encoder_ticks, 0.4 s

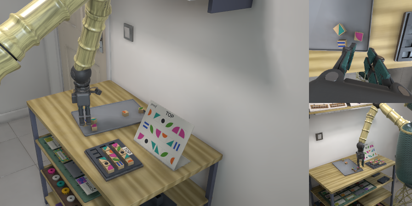R joints 127 23 16 121 -76 -27 -60, 605 -225 78, 0 -1 -100, -81 -58 0, 34. Torso joints 701. Base. Camera -412 -933 825, 83 30 -47, 36 -93 4
3495,2305,2225,3423,1186,1738,1366,34,701,0,0,2048

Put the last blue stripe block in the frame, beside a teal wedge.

3443,2298,2297,3359,1210,1690,1176,34,701,0,0,2048
